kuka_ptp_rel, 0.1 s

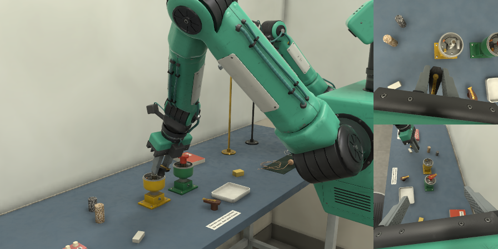R joints 78 40 -37 109 -80 86 -29, 550 -115 368, 24 73 -65, 94 -1 33, 110. L joints -25 147 15 129 -91 28 63, 533 268 146, 45 -7 -89, -19 -98 -2, 23. Torso joints 526. Camera -238 1066 567, 62 -74 -26, -76 -65 0

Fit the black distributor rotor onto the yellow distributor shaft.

L: PTP_REL {A1 -3.25, A2 0.12, A3 4.90, A4 -1.22, A5 -0.85, A6 6.58, A7 8.84}
L: GRIP(20.6)
